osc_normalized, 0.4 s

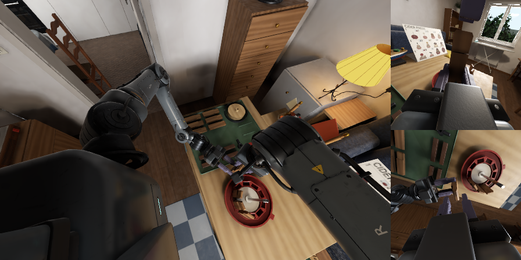R 378 92 331, 0 0 -100, 52 -86 0, 30. L 374 100 218, 52 -85 0, -85 -52 0, 33. Base. Camera 180 59 825, 14 42 -90, 95 -32 0

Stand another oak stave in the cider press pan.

[0.008, -0.002, -0.139, 0.000, 0.000, 0.000, 0.36, 0.000, 0.000, 0.000, 0.000, 0.000, 0.000, 0.99, 0.000, 0.000, 0.000]
